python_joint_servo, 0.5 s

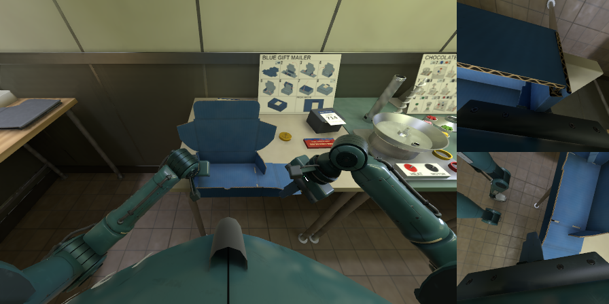R joints 20 43 -24 127 67 -97 110, 360 -166 83, 8 39 -92, 85 45 26, 0. L joints 25 21 -42 110 11 -91 46, 485 116 20, 51 1 -86, -2 100 0, 9. Torso joints 406. Base. Head 0 46. Camera 110 0 515, 70 0 -72, 0 -100 0
right.servo_j([0.347, 0.754, -0.424, 2.220, 1.161, -1.686, 1.924])
right.gripper.move(0.000)
left.servo_j([0.436, 0.360, -0.735, 1.914, 0.187, -1.595, 0.806])
left.gripper.move(0.009)
torso.move(0.406)
base.move(0.000, 0.000, 0.000)
head.move(-0.001, 0.798)

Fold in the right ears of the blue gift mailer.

right.servo_j([0.388, 0.685, -0.528, 2.004, 1.092, -1.601, 1.691])
left.servo_j([0.435, 0.360, -0.737, 1.913, 0.183, -1.591, 0.808])
left.gripper.move(0.000)
